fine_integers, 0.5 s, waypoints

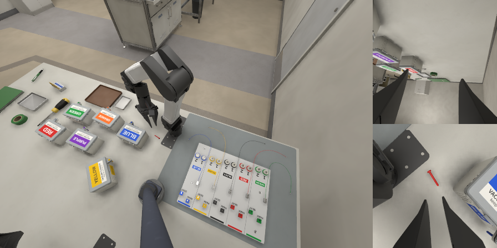R 157 -255 64, -24 35 -91, 49 85 20, 22. L 240 268 185, 63 -28 -72, 43 90 2, 75. Camera -130 -58 627, 22 -43 -88, -89 -46 0
15707,-25483,6450,-6618,-27087,-4121,2217,24042,26789,18500,5369,23196,-1835,7500

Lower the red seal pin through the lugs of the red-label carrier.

13394,-23447,3715,-9010,-24713,-4109,2217,24042,26786,18497,5375,23205,-1844,7500
